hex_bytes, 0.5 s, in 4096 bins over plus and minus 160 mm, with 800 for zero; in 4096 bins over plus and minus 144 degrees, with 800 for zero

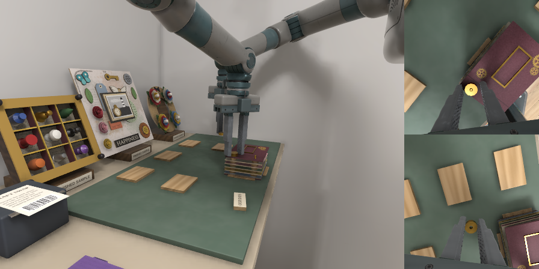R 85 191 920, -1 100 0, 72 0 -69, 23. L 102 209 717, 0 100 0, 89 0 45, 34. Base. Camera 295, 1 22 98, 100 -3 0

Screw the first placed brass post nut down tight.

7FA81D7B8800800800E267046D96B18007FE6C1AD2800800800
